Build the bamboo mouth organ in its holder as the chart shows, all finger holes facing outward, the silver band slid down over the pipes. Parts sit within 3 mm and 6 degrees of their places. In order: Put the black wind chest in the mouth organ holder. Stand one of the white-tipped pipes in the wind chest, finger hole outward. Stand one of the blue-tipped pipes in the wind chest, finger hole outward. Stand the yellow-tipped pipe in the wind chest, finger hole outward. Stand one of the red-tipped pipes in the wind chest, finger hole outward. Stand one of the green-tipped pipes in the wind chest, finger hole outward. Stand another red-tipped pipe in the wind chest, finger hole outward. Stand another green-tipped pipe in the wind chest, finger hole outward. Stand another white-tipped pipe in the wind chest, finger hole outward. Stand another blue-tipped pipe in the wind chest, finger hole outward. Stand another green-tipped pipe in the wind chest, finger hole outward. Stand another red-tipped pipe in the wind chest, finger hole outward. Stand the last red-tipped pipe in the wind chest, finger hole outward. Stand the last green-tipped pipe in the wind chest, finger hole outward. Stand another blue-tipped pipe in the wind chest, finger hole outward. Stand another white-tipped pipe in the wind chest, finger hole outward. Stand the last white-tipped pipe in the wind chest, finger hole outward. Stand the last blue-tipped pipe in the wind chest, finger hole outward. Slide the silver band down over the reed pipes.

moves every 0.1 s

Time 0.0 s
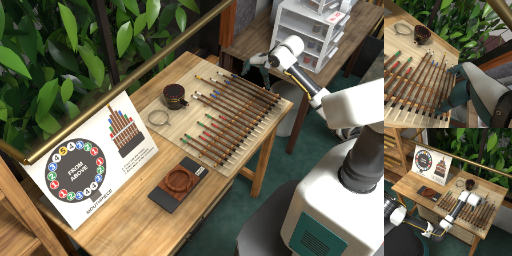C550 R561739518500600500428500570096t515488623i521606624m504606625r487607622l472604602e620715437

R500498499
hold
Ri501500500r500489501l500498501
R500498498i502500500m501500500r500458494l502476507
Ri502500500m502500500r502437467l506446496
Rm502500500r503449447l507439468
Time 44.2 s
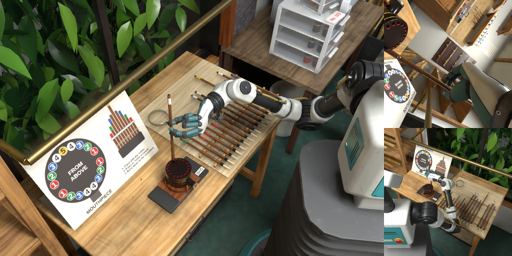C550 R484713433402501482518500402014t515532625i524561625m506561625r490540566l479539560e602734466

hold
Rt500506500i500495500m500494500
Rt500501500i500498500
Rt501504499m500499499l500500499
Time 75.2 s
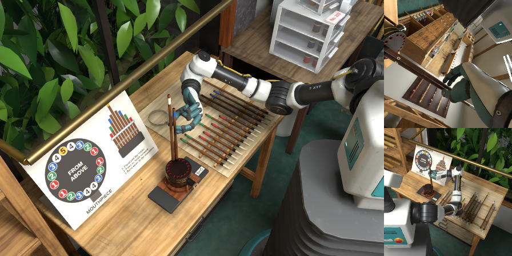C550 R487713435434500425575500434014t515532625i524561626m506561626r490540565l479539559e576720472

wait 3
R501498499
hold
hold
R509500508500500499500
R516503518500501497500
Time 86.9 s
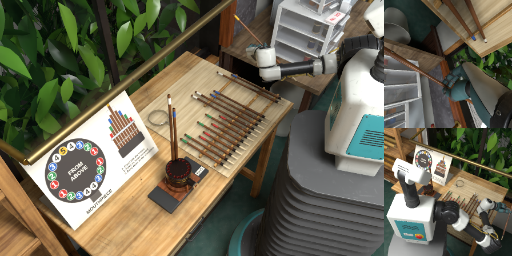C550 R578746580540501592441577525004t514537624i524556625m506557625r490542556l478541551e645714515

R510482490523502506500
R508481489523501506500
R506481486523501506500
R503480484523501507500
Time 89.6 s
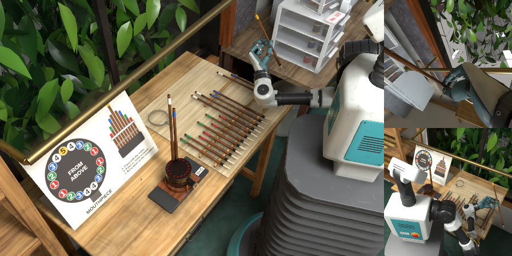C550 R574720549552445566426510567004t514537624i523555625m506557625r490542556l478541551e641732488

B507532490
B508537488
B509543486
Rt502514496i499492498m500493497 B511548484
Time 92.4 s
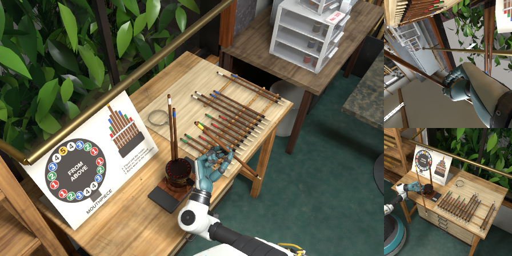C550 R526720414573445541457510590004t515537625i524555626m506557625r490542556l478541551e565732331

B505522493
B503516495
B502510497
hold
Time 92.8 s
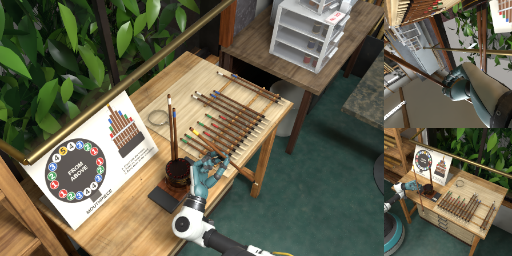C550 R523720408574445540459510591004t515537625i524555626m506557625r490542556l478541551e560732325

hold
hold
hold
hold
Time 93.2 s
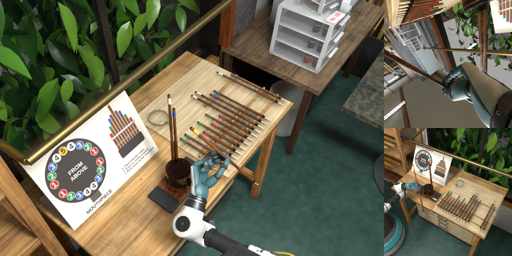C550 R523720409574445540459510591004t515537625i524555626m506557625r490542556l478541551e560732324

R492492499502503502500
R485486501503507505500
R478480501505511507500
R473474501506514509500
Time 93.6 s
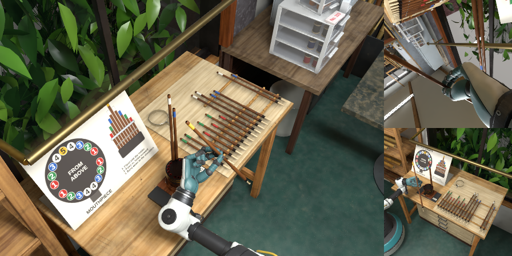C550 R517714408582449527469502595004t515537625i524555626m506557625r490542556l478541551e549736326

R469469500506516511500
R466466498506517512500
R465465497506517512500
R463464496505516512500
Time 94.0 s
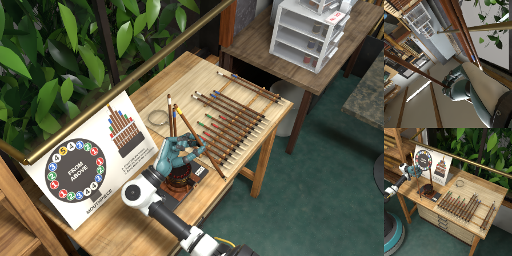C550 R503701407593464502494490599004t515537625i524555626m506557625r490542556l478541551e521737335

R457466497503515513500i497492496m500494497
R450470499501512515500
R444479504499506514500
R442489509497500513500
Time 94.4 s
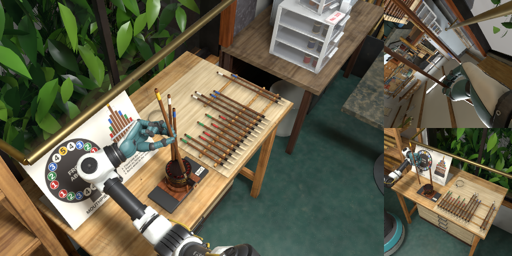C550 R481692407598483488510491599004t515537625i523555625m507556625r490542556l478541551e490726342

R446499512496496512500
R455505512496493511500
R474509511497494507500
R492509509498496504500
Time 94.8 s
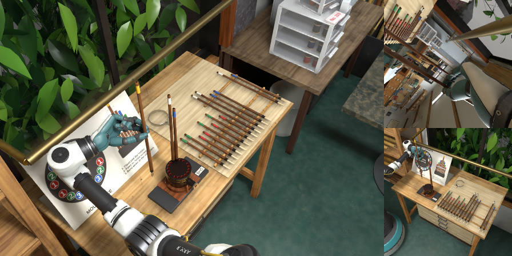C550 R465695413600495496504497600004t515537625i523555625m507556625r490542556l478541551e474714343

R501507505i499493498
R501503502
R500500500
hold
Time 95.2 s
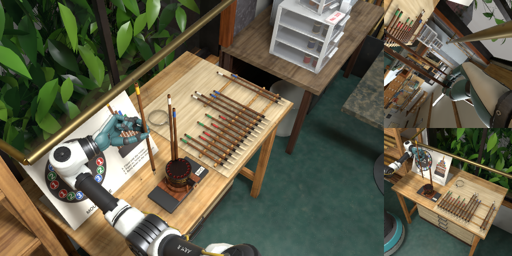C550 R466696414600496497503498600004t515537625i523556626m507556625r490542556l478541551e474714343

hold
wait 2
R502498498
hold
hold
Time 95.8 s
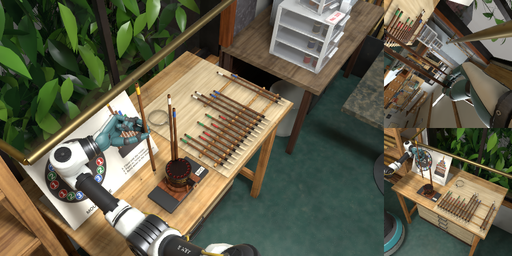C550 R466697414600496497503498600004t515537625i523556626m507556625r490542556l478541551e474715343

hold
R504499505
R508501511
R511501515
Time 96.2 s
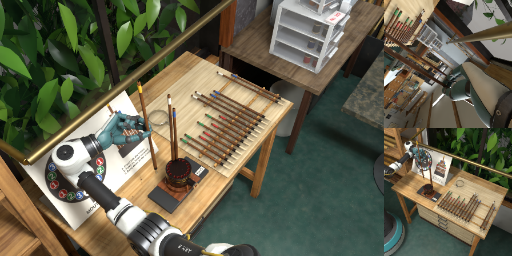C550 R467697416600496497503498600004t515537625i523556626m507556625r490542556l478541551e475714345

R510501515
R510501515
R510501514500501500500
R510501514
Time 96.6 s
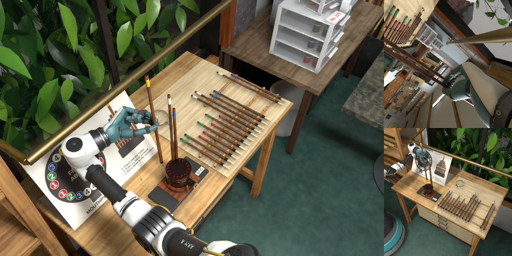C550 R472698424600496496504498600004t515537625i523556626m507556625r490542556l478541551e477713349

R510501514
R510502510
R510503506
R507502502
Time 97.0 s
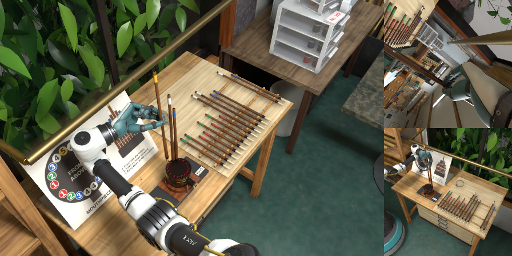C550 R476700429600496496504498600004t515537625i523556626m507556625r490542556l478541551e480712352

R504500500
hold
hold
R500498499501500499500t501516494m499495498
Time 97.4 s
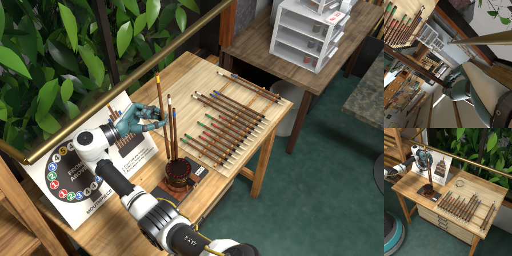C550 R477701430600496496504498600004t515537625i523556626m507556625r490542556l478541551e480712352

hold
R501498498500500500500
hold
hold
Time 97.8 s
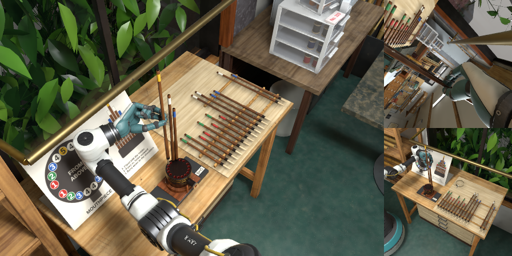C550 R477701430600495496504497600004t515538624i523556626m506557625r490542556l478541551e481712352

R500499499502500498500
R500500499503501497500
hold
hold
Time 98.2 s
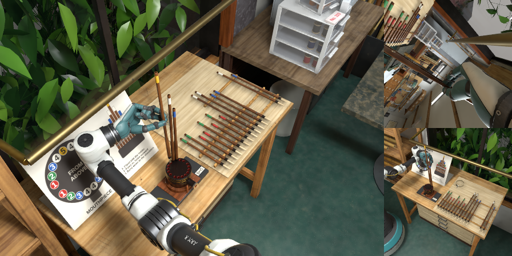C550 R477701430600493495505495600004t515538624i523556626m506557625r490542556l478541551e481712352

hold
hold
R501500498500499500500
R502501498
R502502498
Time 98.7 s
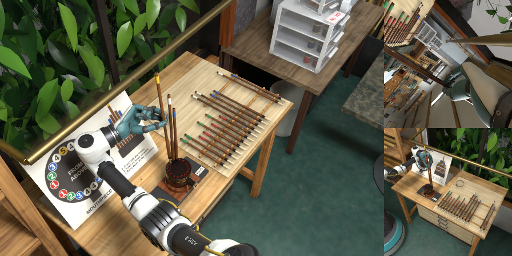C550 R477702430600493496504495600004t515538624i523556626m506557625r490542556l478541551e481713352

R501502498
hold
hold
hold
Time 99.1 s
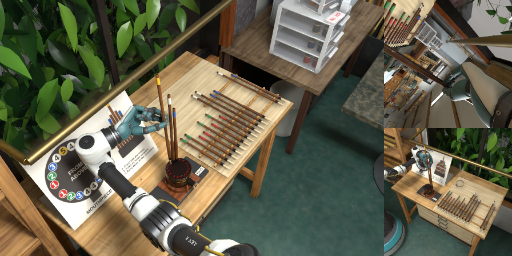C550 R477703430600493496504495600004t515538624i523556626m506557625r490542556l478541551e481713352

R500501498500499500500
R499503498500497500500
R500504499
R501504499
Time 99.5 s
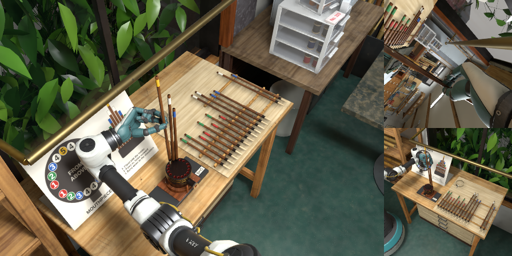C550 R477705430600493499501495600004t515538624i523556626m506557625r490542556l478541551e482715351

R502506501499500501500
R503507503498500501500
R503506502499500501500
R502506500
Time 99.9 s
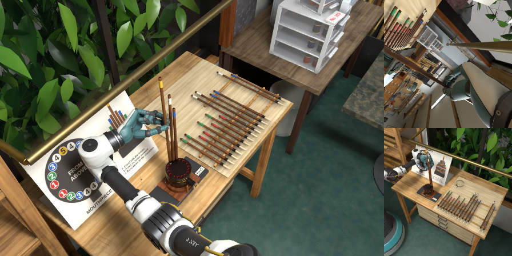C550 R478708431600494499501497600004t514538624i523556626m506557625r490542556l478541551e482715351

Rt502514495i499492497m499493497
R500500498
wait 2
Rt502511496i499494498m500495498
Rt501504499i500498499m500498499
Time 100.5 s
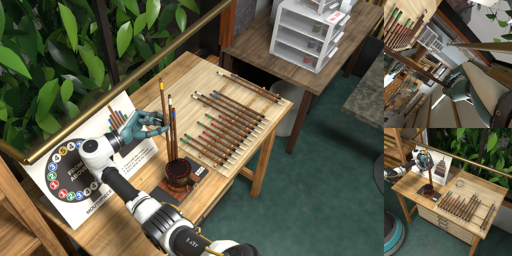C550 R478709431600494499501497600004t514537624i524556626m506557625r490542556l478541551e483715351

Rt500499500i500501500m500501500
Rt500497500i500503500m500503500
Rt500496500i500505500m500505500
hold
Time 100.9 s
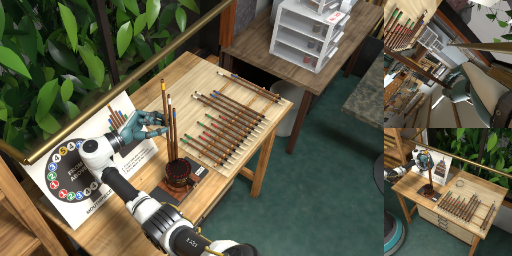C550 R478709431600494499501497600012t514534625i524560626m506561625r490542556l478541551e483715351

Ri500503500m500501500r500499502l500500502
Rr501497503l500499504
Rt501500500r500499506l500499503
Ri500499500r500499504l501498505
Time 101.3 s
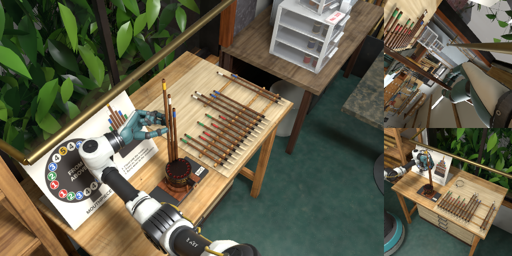C550 R478709431600494499501497600014t515533625i524562626m506561625r490540561l478540555e483715351

Rl500500503
Rr500500502l500500502
Rr500500502l500500502
Rr500500502l501499502
Rr500500502
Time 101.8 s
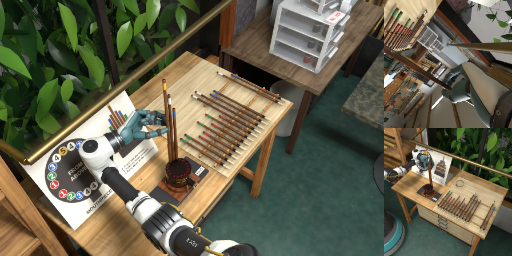C550 R478709431600494499501497600014t515533625i524561626m506561625r490540564l478539559e483715351

Rr500500502
R498498499
R487499499
R478502499499499501500
R479511499496497504500
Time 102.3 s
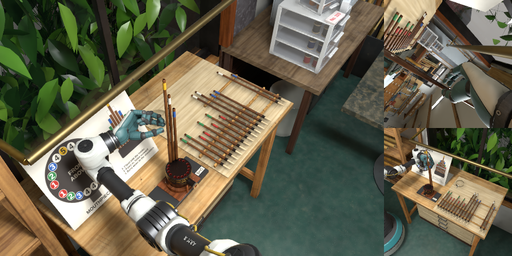C550 R473710431600494499501497600014t515533625i524561626m506561625r490540566l479539559e478711351

R485521499493495508500
R490526500490493512500
R492525500488491514500
R493521500487490516500
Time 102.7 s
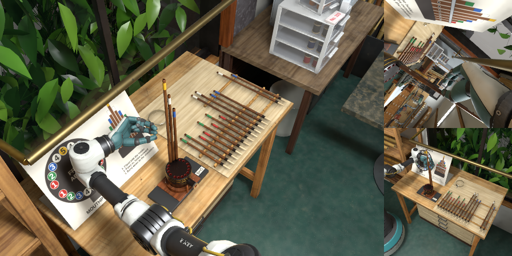C550 R468721432599510508491511599014t515533625i524561626m506561625r490540566l479539559e476712348

R494517500488490516500
R495513500488490516500
R496511499488490516500
R498509499488489516500
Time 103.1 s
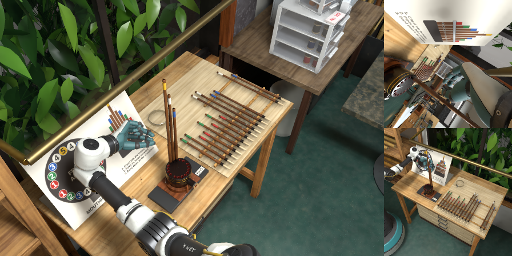C550 R465729433592535518472524593014t515533625i524561626m506561625r490540566l479539559e480717346

R499508498488489516500
R500507497489489516500
R500507495489488516500
R501506494489487515500
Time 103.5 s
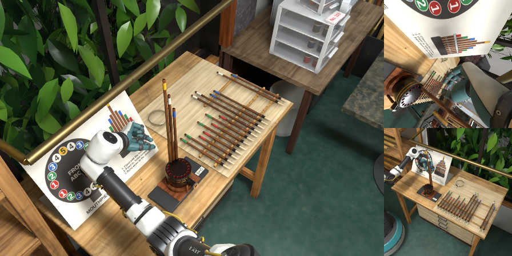C550 R464734433577558525451530582014t515533625i524561626m506561625r490540566l479539559e487722345

R501506492489486514500
R502505490489486514500
R503505487490486513500
R505505484490485512500
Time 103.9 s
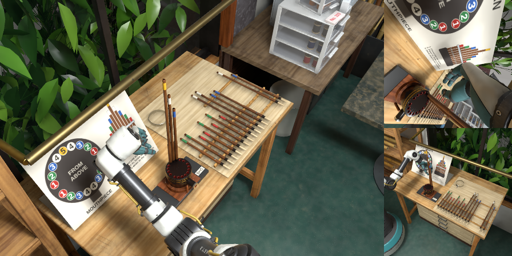C550 R464738429558576529429530564014t515533625i524561626m506561625r490540566l479539559e498726347

R506506480489484511500
R507507475489483509500
R508508470488482508500
R509509464488481506500
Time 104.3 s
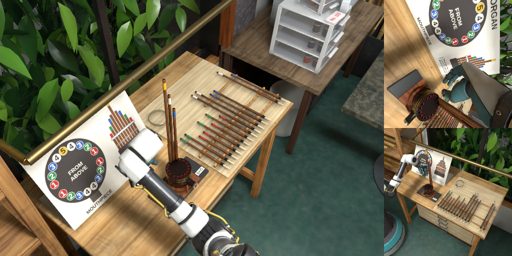C550 R466742419540587528412527539014t515533625i524561626m506561625r490540566l479539559e517729349

R509509460489481504500
R509510457489481503500
R508510456489481503500
R509509456490482502500
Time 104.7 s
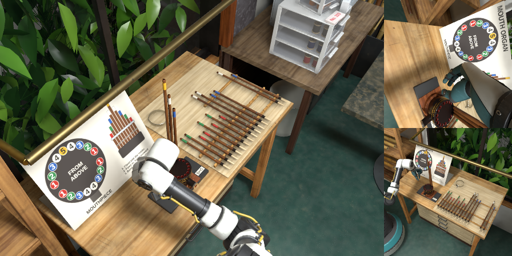C550 R470746402528593525404527508014t515533625i524561626m506561625r490540566l479539559e537728349

R509508458491484501500
R506506469493488501500
R503504481495492501500
R501501492497497501500
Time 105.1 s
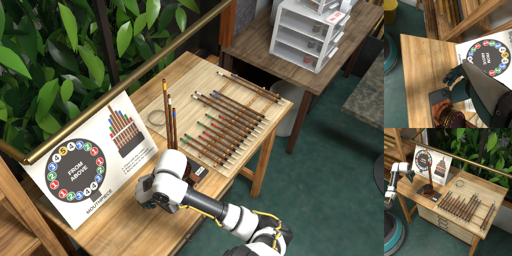C550 R472749388522595520404525487014t515533625i524561626m506561625r490540566l479539559e549724349

hold
R499499500499500500500
hold
R499499499
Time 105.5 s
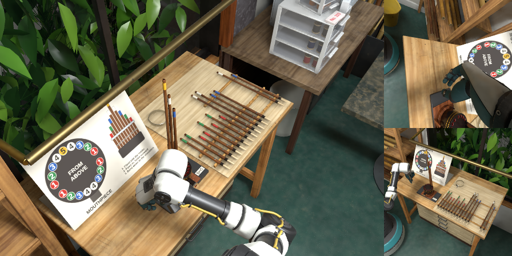C550 R473750388522596519404524486014t515533625i524561626m506561625r490540566l479539559e551723349

hold
B499499501
B498497502
B496494504
B494491506
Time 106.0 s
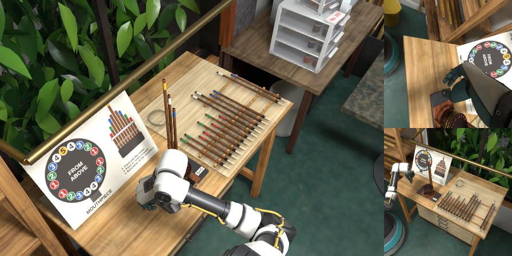C550 R473750388522596519404525485014t515533625i524561626m506561625r490540566l479539559e552723350

B493489508
B491487509
B489484511
B488482512
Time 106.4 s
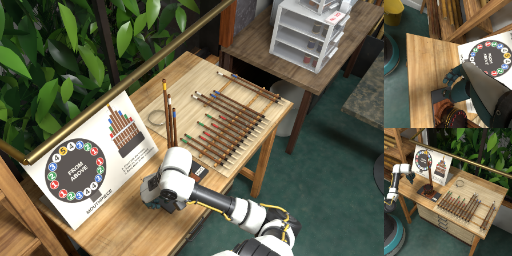C550 R476750389521596520405525483014t515533625i524561626m506561625r490540566l479539559e556723354

B487480514
B486478515
B484476517
B483474518
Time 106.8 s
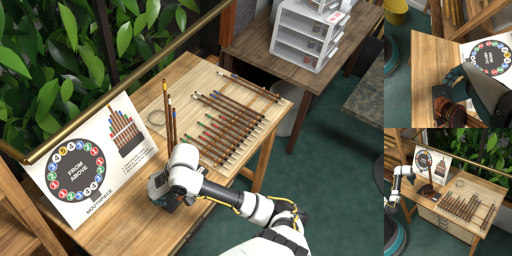C550 R481750392520596520405524479014t515533625i524561626m506561625r490540566l479539559e562723360

B481471519
B481470520
B480469522
B479467522
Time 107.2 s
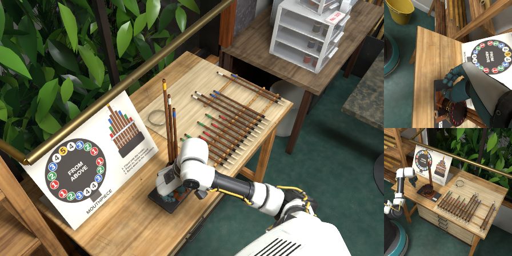C550 R488750396519596522407524473014t515533625i524561626m506561625r490540566l479539559e570723369

B478466523
B477465524
B476463525
B475462526
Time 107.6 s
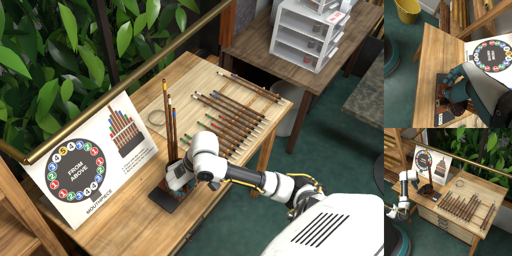C550 R495750401517596523409525466014t515533625i524561626m506561625r490540566l479539559e580723380

B475461527
B475461527
B475460527
B474460527
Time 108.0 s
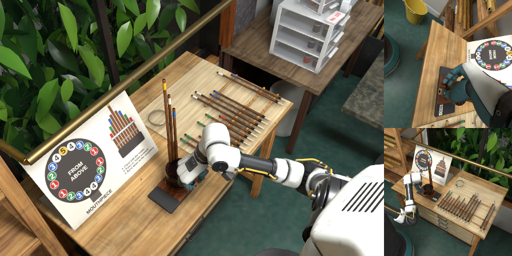C550 R503750408515596524412524459014t515533625i524561626m506561625r490540566l479539559e589723393

B474460528
B474459528
B474459528
B474460527
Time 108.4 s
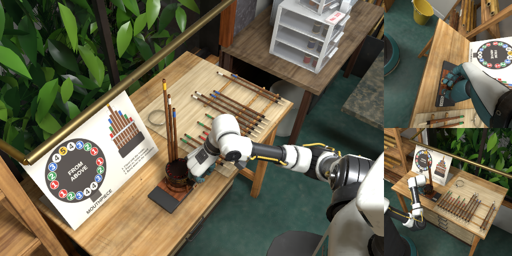C550 R510750415513596526416524452014t515533625i524561626m506561625r490540566l479539559e597723408

B474460527
B474459528
B475460527
B475462526
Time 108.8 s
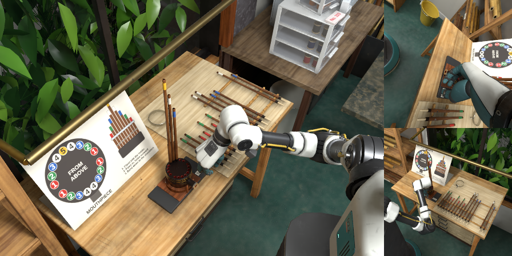C550 R517750423511596526420524445014t515533625i524561626m506561625r490540566l479539559e604723423

B475462526
B476464525
B477464524
B478466523
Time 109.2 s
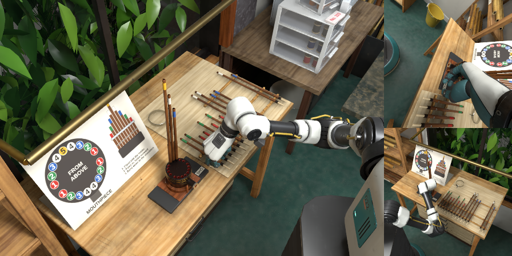C550 R523750430509596527425524439014t515533625i524561626m506561625r490540566l479539559e609723437

B479467523
B480469521
B481470520
B482472519
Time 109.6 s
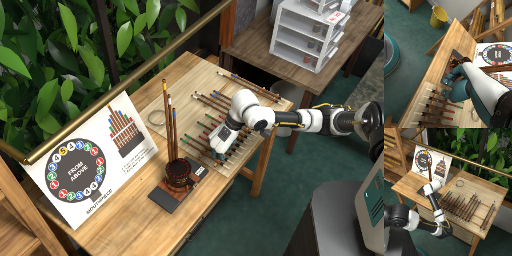C550 R527750437507596528429524434014t515533625i524561626m506561625r490540566l479539559e613723449

B483474518
B484476517
B485478515
B487481513
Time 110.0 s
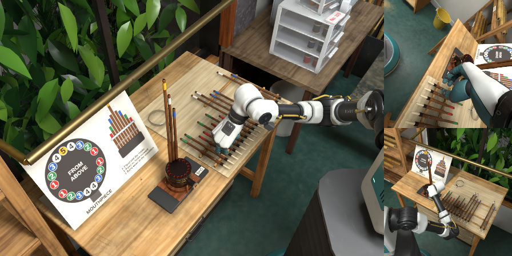C550 R530750443506596528432524431014t515533625i524561626m506561625r490540566l479539559e615723459

B489483512
B490484511
B491487509
B493489507
